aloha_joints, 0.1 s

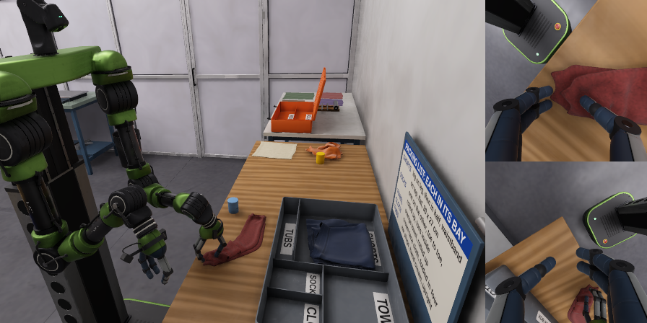R joints -4 -6 139 -18 -95 -160, 421 -234 192, 0 0 -100, -91 42 0, 30, tips 0 -24 145, 12 23 147, -12 23 146. L joints -29 4 99 -28 -91 -116, 461 42 29, -14 -10 -99, 78 60 -17, 40, tips 0 29 145, 12 -28 147, -12 -28 146. Torso joints 648. Base. Camera 839 -819 849, -23 88 -42, 97 24 -5
[-0.510, 0.072, 1.734, -0.482, -1.581, -2.031, 0.32, 0.000, 0.029, 0.145, 0.012, -0.028, 0.147, -0.012, -0.028, 0.146, -0.062, -0.110, 2.421, -0.311, -1.664, -2.786, 0.24, 0.000, -0.024, 0.145, 0.012, 0.023, 0.147, -0.012, 0.023, 0.146, 0.648, 0.000, 0.000, 0.000]

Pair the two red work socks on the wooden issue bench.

[-0.506, 0.071, 1.726, -0.475, -1.573, -2.029, 0.32, 0.000, 0.029, 0.146, 0.012, -0.029, 0.147, -0.012, -0.028, 0.146, -0.062, -0.110, 2.421, -0.311, -1.664, -2.786, 0.24, 0.000, -0.024, 0.145, 0.012, 0.024, 0.146, -0.012, 0.024, 0.147, 0.648, 0.000, 0.000, 0.000]
